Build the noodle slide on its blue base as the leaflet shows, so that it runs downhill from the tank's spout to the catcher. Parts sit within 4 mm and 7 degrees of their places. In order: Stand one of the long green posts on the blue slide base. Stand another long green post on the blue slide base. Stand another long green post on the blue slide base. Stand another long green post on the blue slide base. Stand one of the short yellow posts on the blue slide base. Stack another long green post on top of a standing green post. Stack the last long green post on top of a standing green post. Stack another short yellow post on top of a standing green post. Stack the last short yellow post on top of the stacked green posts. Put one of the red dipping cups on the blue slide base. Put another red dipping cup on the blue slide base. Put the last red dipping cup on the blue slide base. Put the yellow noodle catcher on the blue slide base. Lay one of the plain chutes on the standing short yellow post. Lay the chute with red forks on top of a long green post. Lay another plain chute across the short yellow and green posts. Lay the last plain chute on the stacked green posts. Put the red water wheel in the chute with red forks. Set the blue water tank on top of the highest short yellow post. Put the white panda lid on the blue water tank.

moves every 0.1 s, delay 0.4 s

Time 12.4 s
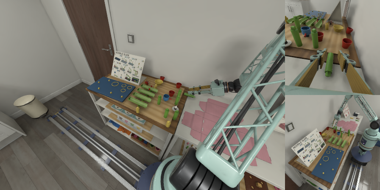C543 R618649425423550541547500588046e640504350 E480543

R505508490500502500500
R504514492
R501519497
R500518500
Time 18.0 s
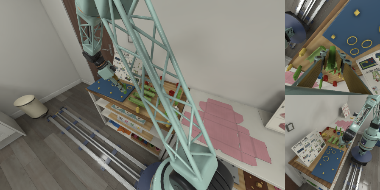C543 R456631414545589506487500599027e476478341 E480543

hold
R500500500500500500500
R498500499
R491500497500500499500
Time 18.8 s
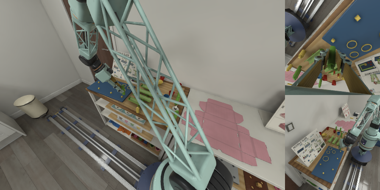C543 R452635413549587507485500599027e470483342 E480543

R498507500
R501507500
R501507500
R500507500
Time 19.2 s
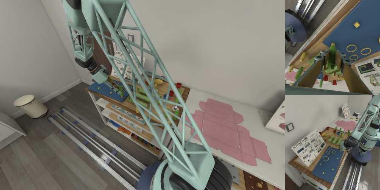C543 R447637412551586507486500599027e465486342 E480543

R500508500
R500509500
R500508500501500500500
hold
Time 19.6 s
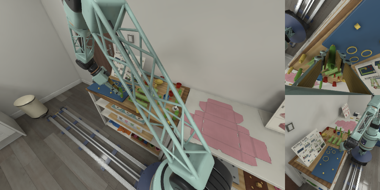C543 R447640412551586507486500599027e464487343 E480543

hold
hold
hold
R500500500500500500515
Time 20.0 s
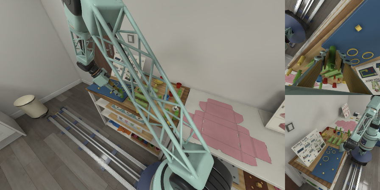C543 R447643412551586507486500599027e463489344 E480543

hold
hold
hold
hold
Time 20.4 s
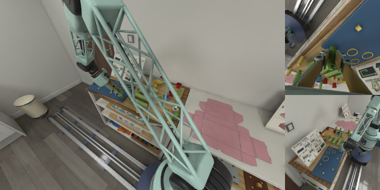C543 R447643412551586507486499599027e463489344 E480543

hold
R500498500
R500491500
R500482500
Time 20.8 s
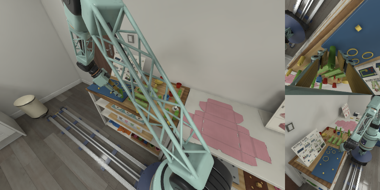C543 R447643412551586508486499599042e463489344 E480543

R500472500
R502463500
R506454499499500501500
R516458497499500503500
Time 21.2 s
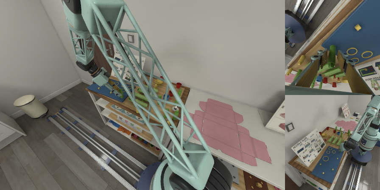C543 R447641412551586508486499599042e464488343 E480543

R535476494499500506500
R550495492498500508508
R557503491498501509500
R555503490498501509500
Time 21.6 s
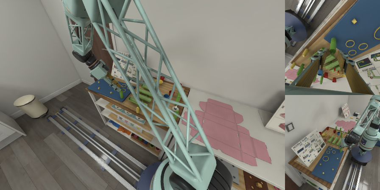C543 R448625411549587508486499599042e470480338 E480543

R556503490498500509500
R556503491498500508500
R556503491498500508500
R555503490498501509500
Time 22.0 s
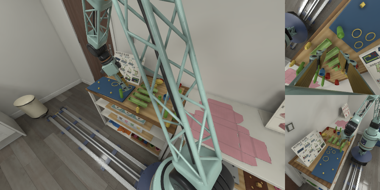C543 R466622408540592506486499599049e488468332 E480543

R555503491498501509500
R555503491498500508500
R554503491499500507500
R552503491499500507500
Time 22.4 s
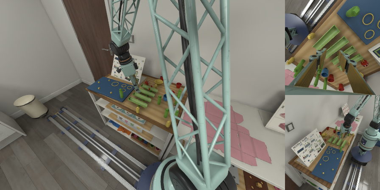C543 R493624404525597504485500599050e507458328 E480543

R549503491498500507500
R545503493498500506500
R537502494499500504500
R529502495499500502500
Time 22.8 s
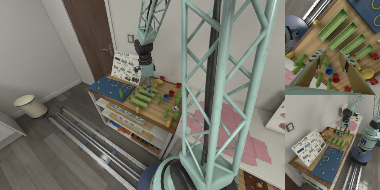C543 R516625400512599502486499599050e525453324 E480543

R520502496499500501500
R513501498
R506500499500500499500
hold
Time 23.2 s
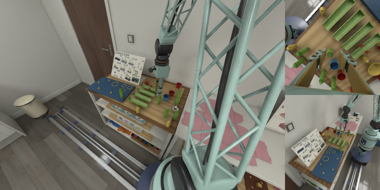C543 R532626398502600501486499599050e539451322 E480543

hold
R498508499
R496517499
R497527500500501500500
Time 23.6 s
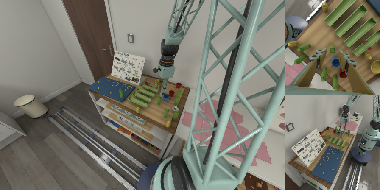C543 R538626396500600500486500599050e542450321 E480543

R499531499
R500530500
R500525500500500500500
R500518500
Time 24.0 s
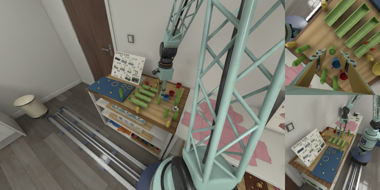C543 R538630396500600500486500599050e542452324 E480543

R500513500
R500506500
R500502500
hold
